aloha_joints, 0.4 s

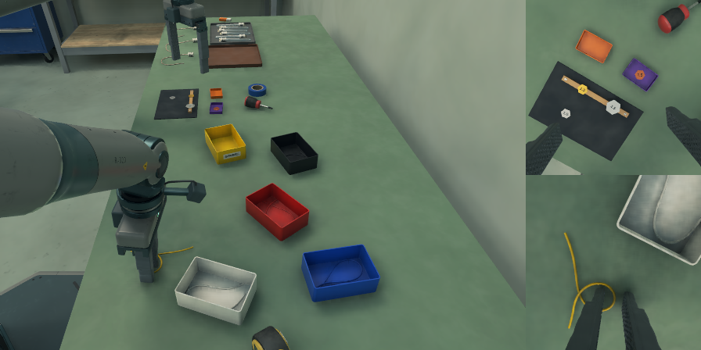R joints 28 116 -58 143 91 -55 78, 236 -476 14, -7 10 -99, -72 -69 -2, 22. L joints 97 7 -87 67 -85 97 -119, 691 -15 151, 0 0 -100, 0 -100 0, 128. Torso joints 620. Camera 67 -934 587, 56 55 -62, 70 -71 1
[1.697, 0.127, -1.514, 1.176, -1.484, 1.685, -2.084, 1.00, 0.480, 2.021, -1.007, 2.489, 1.585, -0.968, 1.368, 0.18, 0.620]

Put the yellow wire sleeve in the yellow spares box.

[1.697, 0.125, -1.515, 1.172, -1.484, 1.685, -2.085, 1.00, 0.476, 2.015, -1.008, 2.486, 1.578, -0.968, 1.362, 0.00, 0.620]
